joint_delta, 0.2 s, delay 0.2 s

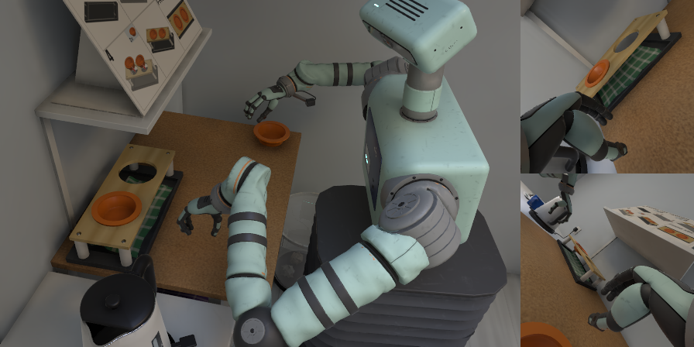R joints -33 61 25 117 142 -40 -65, 357 -397 922, 48 32 -82, 64 51 58, 32, tips 13 17 105, 18 62 106, 3 61 105. L joints 56 37 -50 126 74 -125 113, 443 65 923, 0 0 -100, -99 12 0, 40, tips 12 -13 105, 18 -66 106, 3 -66 106. Torso joints 236. Base. Camera 331 772 1692, 0 -77 -64, -100 -5 7

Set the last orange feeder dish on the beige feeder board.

R411333606468550324485501t500500500i500500500m500500500 L499499499498497502498501t500501500i500500500m500500500 B500500500
